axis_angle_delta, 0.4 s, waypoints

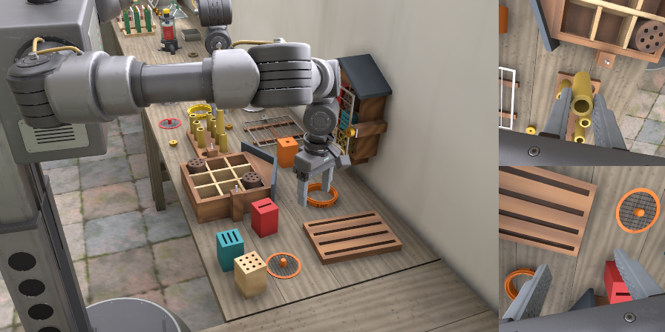R 581 -197 948, 0 0 -100, -87 -49 0, 74. L 427 192 1000, 0 1 -100, -99 -11 0, 24. Base. Camera 231 -1013 1585, 19 82 -54, 97 -23 0

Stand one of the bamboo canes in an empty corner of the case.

right position: 0.0 0.0 0.0
left position: 4.3 -6.3 -1.9; rotation: -0.45 -0.89 -0.08 0.2; gripper: 0.0
base: 0.0 0.0 0.0
